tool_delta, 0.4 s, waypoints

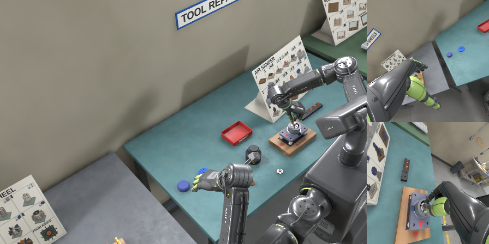R 401 1277 1294, 1 100 1, 97 -1 23, 0, tips 15 41 124, 17 55 125, 7 45 64, -10 41 58, -21 41 52. L 6 1018 715, 0 100 0, 72 0 -69, 96, tips 15 12 123, 21 -106 124, 4 -106 125, -13 -107 122, -28 -104 102. Base. Camera 2266, -7 69 72, 100 10 0

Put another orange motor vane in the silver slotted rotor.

R499498502488503495500t501507498i501493498m500500500r501500501l500500500 L500500500500500500500t500500500 B500500500
